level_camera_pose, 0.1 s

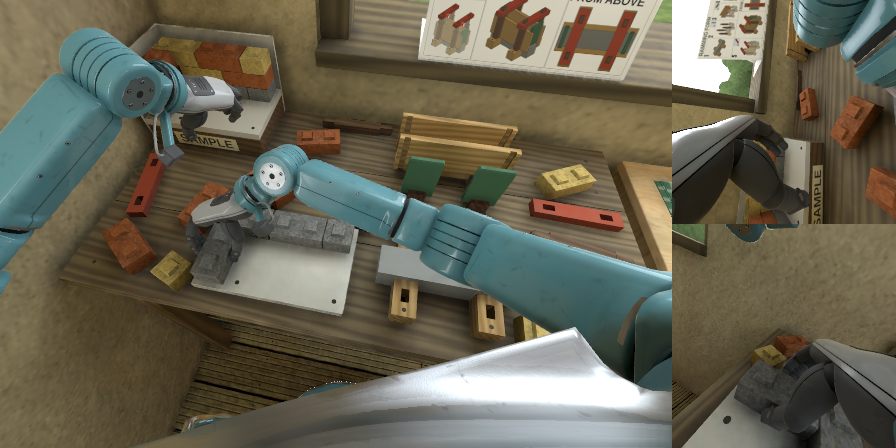R -223 505 262, -20 93 -32, -97 -14 20, 47, tips 15 14 124, 21 76 125, 3 76 125. L -224 365 447, -35 86 37, -72 0 -69, 64, tips 15 -7 124, 21 -86 125, 4 -87 125. Base. Camera 548, 0 84 54, 100 0 0
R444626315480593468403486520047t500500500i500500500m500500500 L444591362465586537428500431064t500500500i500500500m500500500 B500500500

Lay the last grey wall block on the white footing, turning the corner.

R444626315480593468403486520046t500499500i500501500m500501500
